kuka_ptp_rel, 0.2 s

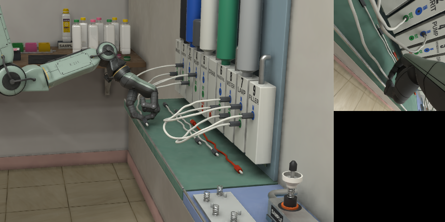R joints -15 6 99 -35 -76 10, 600 9 23, -4 -47 -88, 100 -9 0, 0, tips 22 45 130, 25 64 131, 8 52 84, -13 49 75. Torso joints 690. Camera 163 -1747 552, 27 93 -26, 96 -28 2

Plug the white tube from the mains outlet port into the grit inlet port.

PTP_REL {A1 0.28, A2 -0.33, A3 1.32, A4 0.84, A5 0.02, A6 -1.84}
SET_middle({middle_x 0.0, middle_y 0.1, middle_z -2.5})
SET_ring({ring_x 0.0, ring_y 0.4, ring_z -1.8})
